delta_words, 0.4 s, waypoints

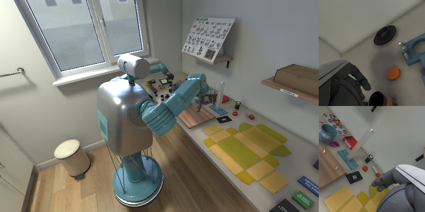R 217 499 692, 0 100 0, 80 0 60, 96, tips 15 -12 123, 21 106 124, 4 106 125. L 61 728 1519, 0 100 0, -61 0 -79, 23, tips 16 -20 107, 17 -74 108, 7 -44 74. Base. Camera 1541, -5 57 82, 100 9 0

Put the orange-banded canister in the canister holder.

R right 0 L left 1 down 19 away 1 close 9t501494500i501507500m500500500 B500500500
